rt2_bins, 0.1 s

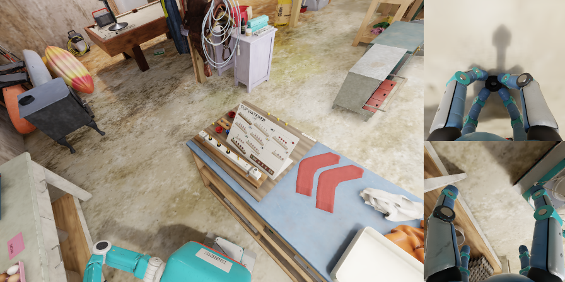R 309 -376 712, 1 1 -100, 2 100 1, 126, tips 0 -73 123, 72 0 123, 0 72 123, -72 0 123. L 218 377 12, 1 0 -100, 96 30 1, 21, tips 0 16 123, 22 0 123, 0 -19 123, -18 0 123. Base. Camera -38 168 1849, -52 -35 -78, -40 91 -14

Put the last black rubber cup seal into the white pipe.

0 128 128 128 128 128 128 0 128 128 128 128 128 128 128 128 128 128 128 128 128 128 128 128 128 128 245 128 128 128 128 128 128 128 129 128 130 128 127 128 128 128
